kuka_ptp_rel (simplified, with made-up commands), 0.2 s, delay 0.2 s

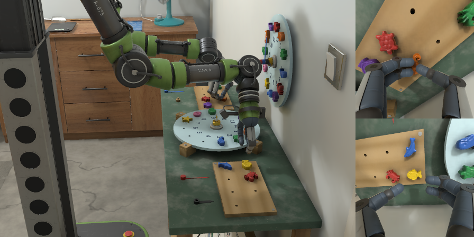R joints -11 16 72 -43 -97 -80, 554 -218 72, -1 -7 -100, 3 100 -7, 40, tips 0 -29 130, 12 28 131, -12 28 131. L joints 1 5 78 -32 -51 -130, 558 282 23, 5 4 -100, 79 61 7, 3, tips 0 11 130, 12 -10 131, -12 -9 131. Torso joints 746. Base. Camera 277 -1315 728, 6 89 -44, 100 -7 -1

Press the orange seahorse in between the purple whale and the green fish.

R: PTP_REL {A1 2.15, A2 0.01, A3 -1.36, A4 0.02, A5 2.39, A6 -0.24}
R: GRIP(39.8)
L: PTP_REL {A1 -0.99, A2 -0.49, A3 3.03, A4 -0.53, A5 -3.10, A6 1.23}
L: GRIP(0.0)
